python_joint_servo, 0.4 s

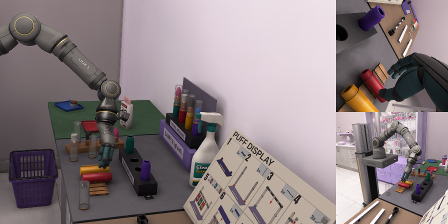R joints -4 53 -27 81 -20 55 84, 487 -220 74, -26 2 -97, 1 -100 -2, 34, tips 12 16 105, 18 63 105, 4 62 105. Torso joints 520. Base. Camera 254 -1316 623, 35 88 -32, 94 -34 9
arm.servo_j([-0.078, 0.931, -0.477, 1.420, -0.355, 0.952, 1.460])
arm.gripper.move(0.034)
arm.move_thumb(0.012, 0.016, 0.105)
arm.move_index(0.018, 0.063, 0.105)
arm.move_middle(0.004, 0.062, 0.105)
torso.move(0.520)
base.move(0.000, 0.000, 0.000)

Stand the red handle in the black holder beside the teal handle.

arm.servo_j([-0.064, 1.012, -0.473, 1.314, -0.353, 1.063, 1.441])
arm.move_thumb(0.012, 0.016, 0.104)
